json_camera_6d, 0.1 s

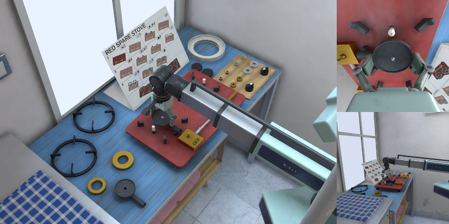R -23 26 1516, 0 66 75, -78 -47 42, 92. Base. Camera 1241, 0 -66 -75
{"arm": {"position": [-0.023, 0.026, 1.516], "rotation": [-0.630, 0.585, -0.511, -0.777, -0.470, 0.419], "gripper": 0.092}, "base": [0.000, 0.000, 0.000]}

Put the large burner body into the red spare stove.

{"arm": {"position": [-0.023, 0.032, 1.524], "rotation": [-0.630, 0.585, -0.511, -0.777, -0.469, 0.421], "gripper": 0.082}, "base": [0.000, 0.000, 0.000]}
